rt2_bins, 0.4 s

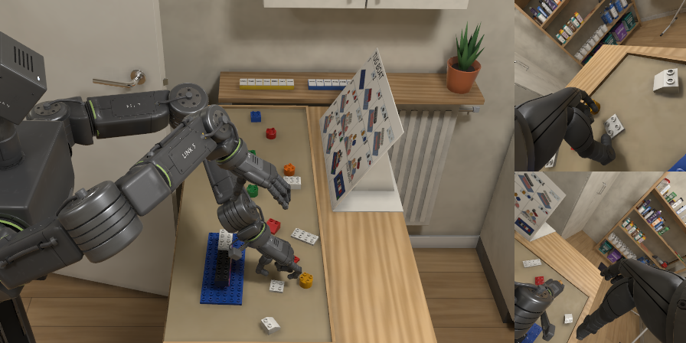R 537 -11 331, 0 0 -100, 100 0 0, 81, tips 13 -10 103, 18 89 104, 3 90 105, -11 90 102, -24 88 86. L 585 39 40, -1 0 -100, -99 14 1, 27, tips 13 -12 90, 13 -67 92, 6 -36 62, -8 -34 56, -18 -33 50. Base. Camera 529 -953 1172, 0 77 -64, 100 1 1

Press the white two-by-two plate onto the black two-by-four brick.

0 128 128 128 128 128 128 0 128 128 128 128 128 128 128 128 128 128 128 128 128 128 128 128 128 127 128 129 127 168 128 128 128 128 128 128 128 128 128 128 128 128 128 128 128 128 128 128
